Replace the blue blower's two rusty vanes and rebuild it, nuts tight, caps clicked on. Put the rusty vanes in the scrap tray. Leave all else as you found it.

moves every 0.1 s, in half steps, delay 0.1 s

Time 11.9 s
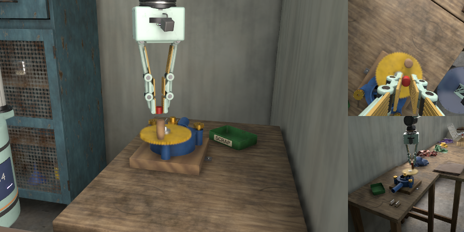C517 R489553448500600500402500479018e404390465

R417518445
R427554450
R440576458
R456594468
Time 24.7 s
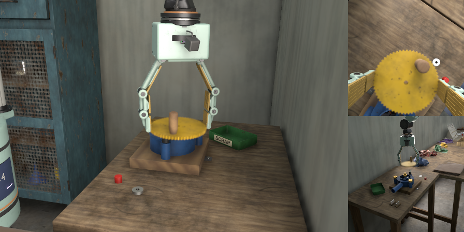C517 R504564432499600502402499480137e421401454

R525582441
R519590456
R513594468
R507586483
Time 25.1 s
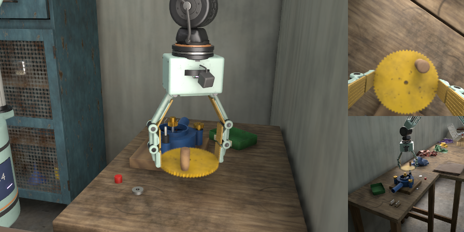C517 R510582419499600501402499480137e434412445

R504570494
R502546499
R501526502
R499508503
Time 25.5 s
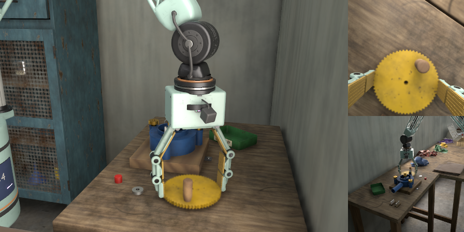C517 R511597417500600500402500480137e443420441

hold
hold
R500502500502500499519
hold
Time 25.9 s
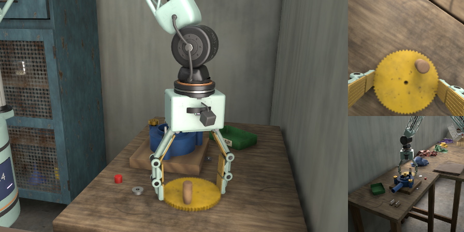C517 R511598417500600500402499479137e443421441

hold
hold
hold
hold
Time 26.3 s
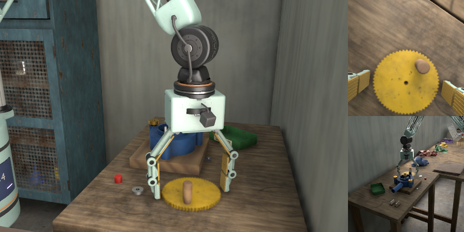C517 R511599417500600500402500480157e443421440

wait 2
R497482505
R495462512500500500460
R486440528497500499460
R479434545500500500460
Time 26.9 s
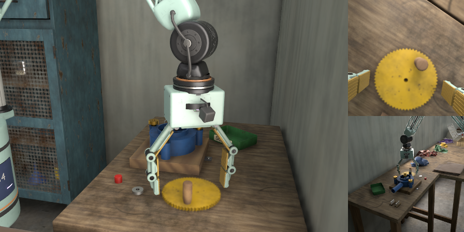C517 R511595418500600500402500480155e441418442

R473430559500500500460
R472436562501500502460
R468440569501500502460
R468444569501500504460
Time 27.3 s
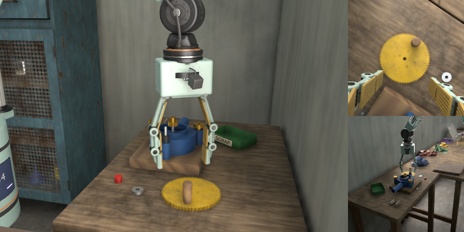C517 R505580430501600499402501480099e430407451

R465448572503500503460
R467458572503500503468
R470476564
R477496552
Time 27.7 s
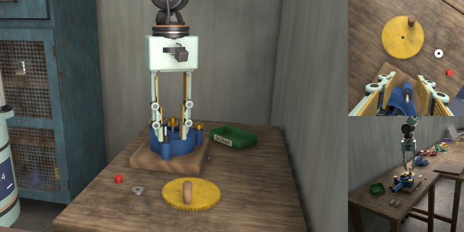C517 R498569445501600499402501480042e419398461

R486520528
R495536512
R499538503
R500526500
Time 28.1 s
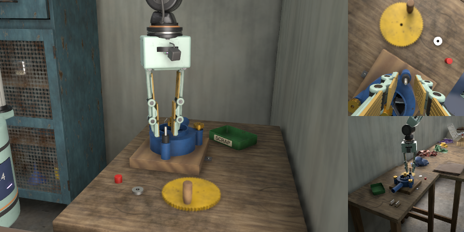C517 R495572452500600499402500480039e419398465

hold
R500504500
hold
R500500500500500500462
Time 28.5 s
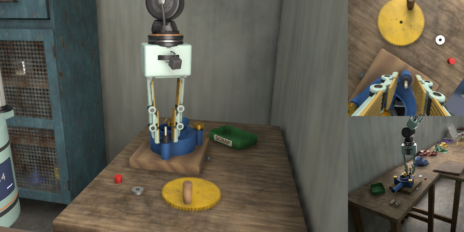C517 R495575452500600500402500480039e421400464

hold
hold
hold
hold
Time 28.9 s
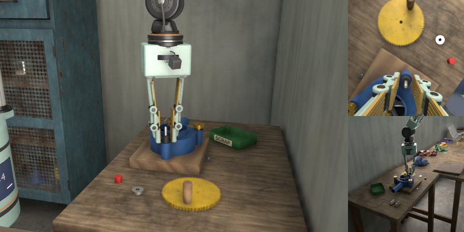C517 R495575452500600500402500480024e421400464

hold
hold
hold
R500478500
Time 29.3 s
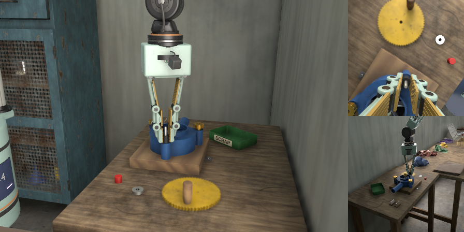C517 R495575452500600500402500480018e421400464

R500456500
R500436500
R499436496
R489444485
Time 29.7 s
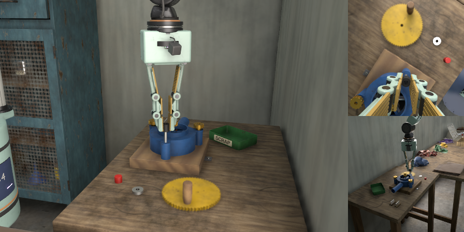C517 R495565452500600500402500480018e415396465

R480464471
R470500453
R462538443
R465572444
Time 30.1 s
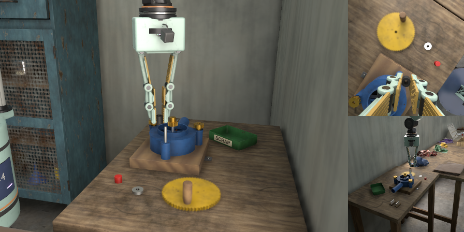C517 R490561445500600501402501480018e408393463

R471588457
R480600471
R487602481
R492590490
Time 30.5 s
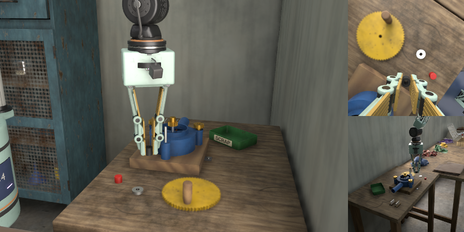C517 R484581436499600501402500480018e417399455

R496574495
R498548501
R500528500
R500510500
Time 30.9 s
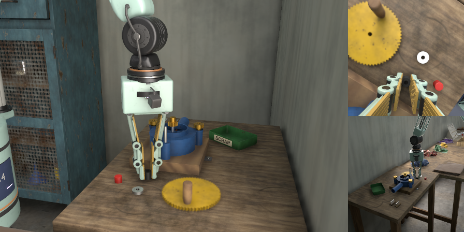C517 R483595435499600500402499480018e429407451

R500504500
hold
hold
R500502500500500500520
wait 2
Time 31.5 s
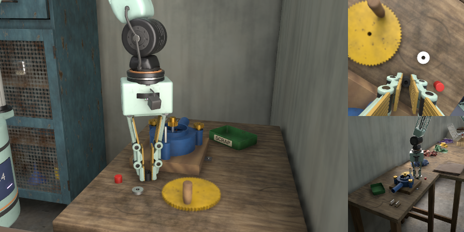C517 R483595435500600500402500480018e429407451

R498502501
hold
hold
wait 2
R500478500
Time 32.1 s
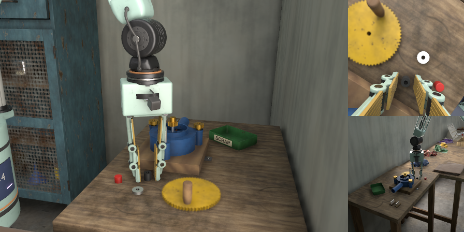C517 R483596435500600500402500480038e430407451

R501454502
R501426504
R504414507
R507404515
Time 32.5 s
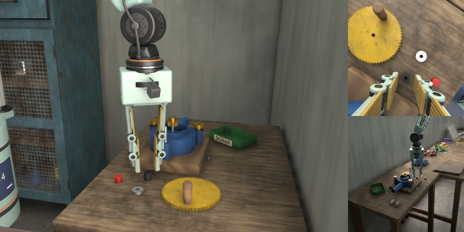C517 R483587436500600500402500480038e423402453

R512404525
R517408539
R522416549
R529430564
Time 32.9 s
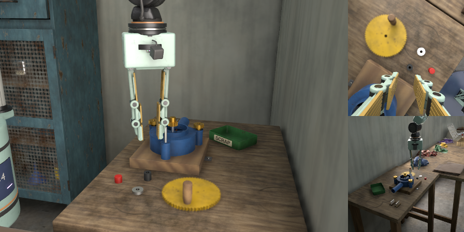C517 R486566441501600499402500480038e409393460

R535444575
R539464586
R538486591
R539518588
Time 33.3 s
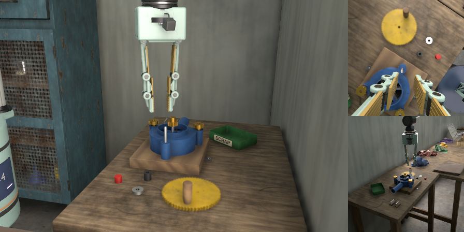C517 R492553456500600499402500480038e405391469

R535544575
R523560551
R511562526
R503550510
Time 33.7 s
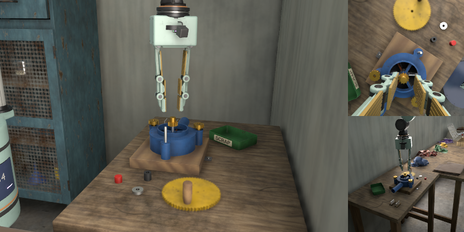C517 R499560472499600498402498480038e414395475

R501534504
R500516500
hold
hold
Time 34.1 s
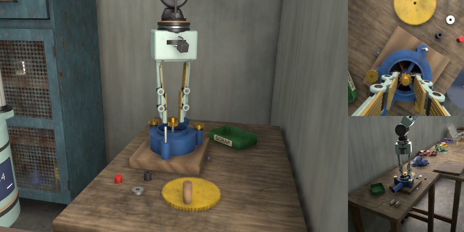C517 R500568473499600499402499480038e419398475

R500500500501500497462
hold
R498500501500500500500
hold
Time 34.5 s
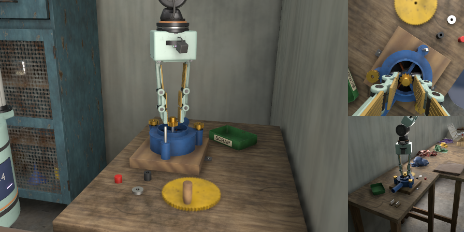C517 R500568473501600500402501480030e419397475

R500500500
hold
hold
hold
R500486500
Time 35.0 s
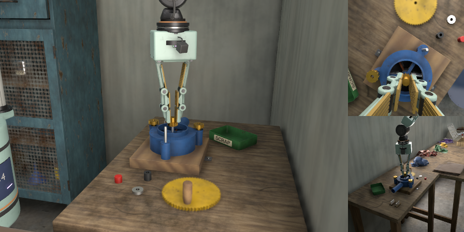C517 R500568473500600500402500480016e419398475

R500472500
R500464500
R500468500
R500482500
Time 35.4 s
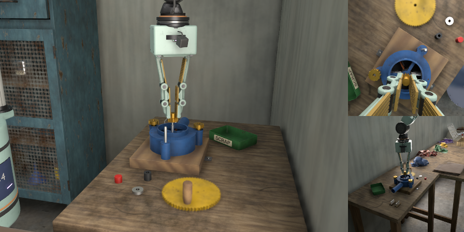C517 R500564473500600500402500480016e416396475

hold
hold
hold
R514496491
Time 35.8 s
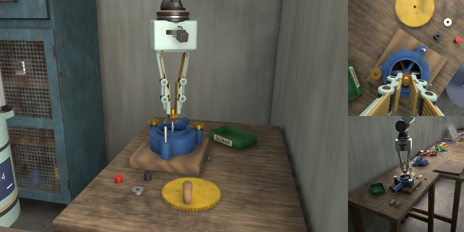C517 R500561473500600500402500480016e415395475

R529498480
R552512466
R568528457
R577540452
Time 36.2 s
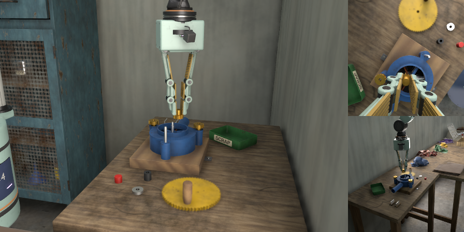C517 R506562469500600500402500480016e419398473

R574546451
R573554453
R569562454
R562570459
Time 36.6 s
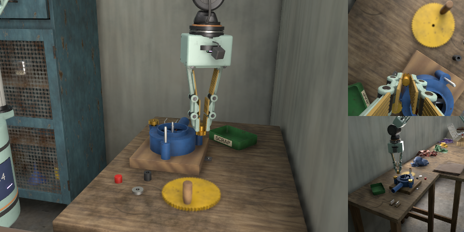C517 R522572458498600501402498480016e435409467

R553574464
R538570475
R521562487
R507542496
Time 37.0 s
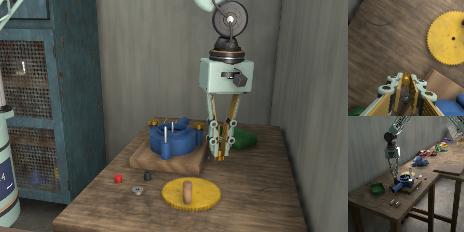C517 R533587451498600501402498480016e449422462

R500524500
R499508503
hold
hold
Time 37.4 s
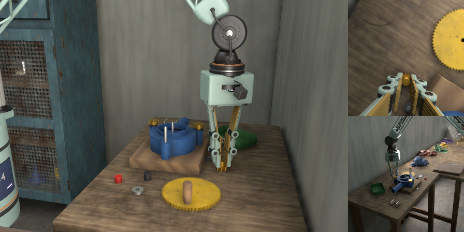C517 R534593450501600500402500480016e452425462

R501504502500500500520
hold
hold
R498502501
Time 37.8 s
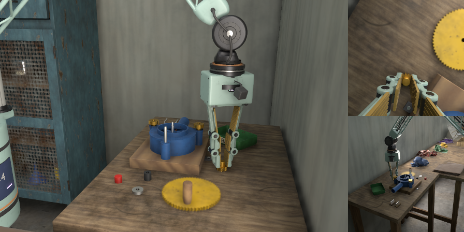C517 R535593450500600500402500480025e452425462

hold
hold
hold
hold
R500478500500504500500
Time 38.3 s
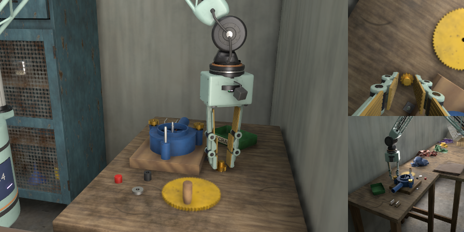C517 R534593450500600500402500480037e452425462

R499456503500514500500
R495436510500540500500
R492432520500564500500
R483434531501574502500
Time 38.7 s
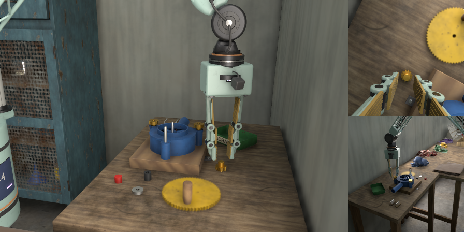C517 R534585451501600500400501494037e448420463

R479440540501574502500
R476452548501574502500
R472458555501574502500
R471466558501572502500
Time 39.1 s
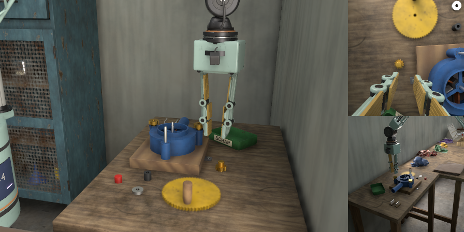C517 R530572459501600500412501548037e439412468

R471472560503570501500
R469486559503570501500
R469500559503570501500
R478520547501558502500
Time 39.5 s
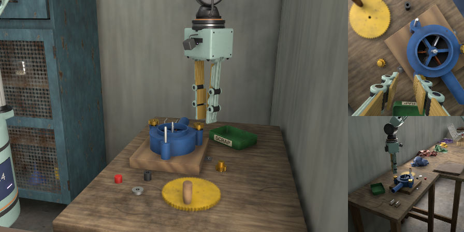C517 R523566472501600499450501586037e432406475

R487538525501540502500
R496544508503522501500
R500534500503508501464
R500518500
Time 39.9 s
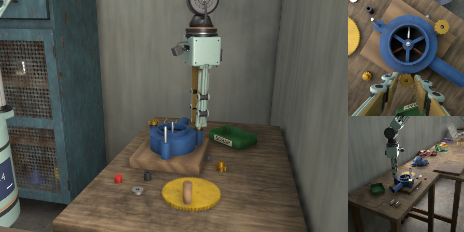C517 R520573479500600499480501598037e434408479

R500510500
hold
hold
hold
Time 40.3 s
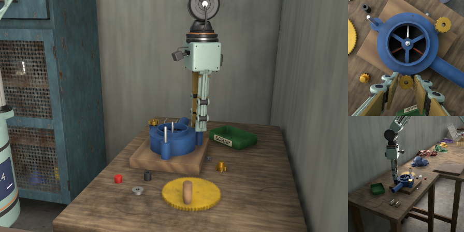C517 R520576479500600500480500598037e436409478

hold
hold
hold
hold
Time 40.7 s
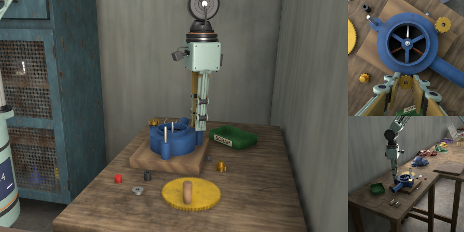C517 R520576479500600500480500598028e435409478

R500500500500474500500
R500500500500446500500
R500500500500430500500
R500500500500422500500
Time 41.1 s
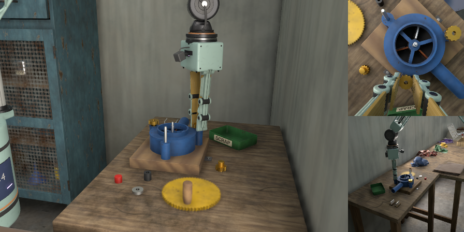C517 R520576479500600500456500590028e435409478

R500500500500418500500
R500500500500418500500
R500500500500418500500
R500500500500418500500
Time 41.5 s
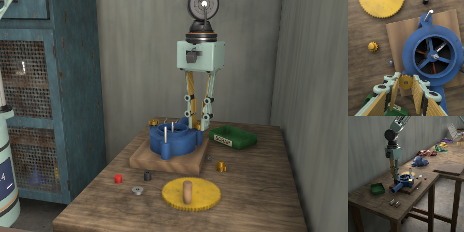C517 R520576479500600500412500548028e435409478

R500500500500418500500
R500500500500418500500
R500500500500418500500
R500500500500418500500
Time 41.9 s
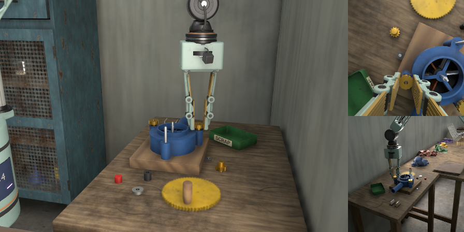C517 R520576479500600500401500487028e435409478

R500500500500418500500
R500500500500418500500
R500500500500418500500
R500498500500418500500
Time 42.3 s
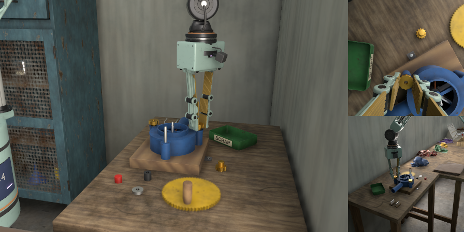C517 R520576479500600500427500432028e435409478

R500498500500420500500
R500498500500420500500
R500498500500418500500
R500498500500418500500
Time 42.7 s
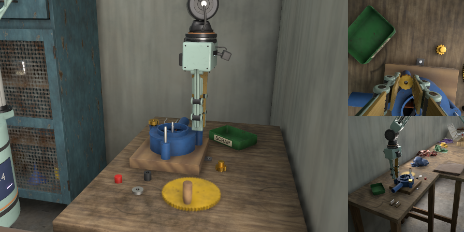C517 R520576479500600500480500402028e435409478

R500498500500418500500
R500498500500418500500
R500498500500418500500
R500498500500418500500
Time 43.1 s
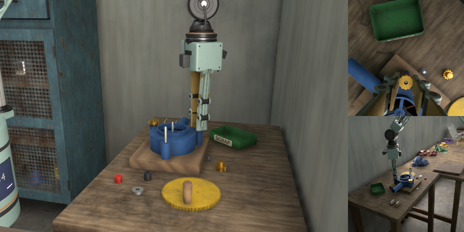C517 R520576479500600500541500409028e435409478

R500498500500418500500
R500498500500418500500
R500498500500418500500
R500498500500418500500
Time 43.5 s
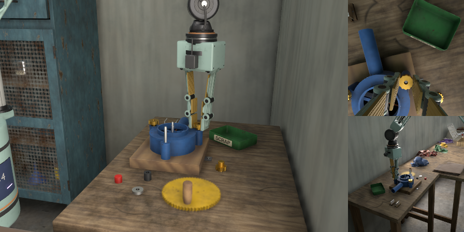C517 R520576479500600500587500450028e435409478

R500498500500418500500
R500498500500418500500
R500498500500418500500
R500498500500418500500
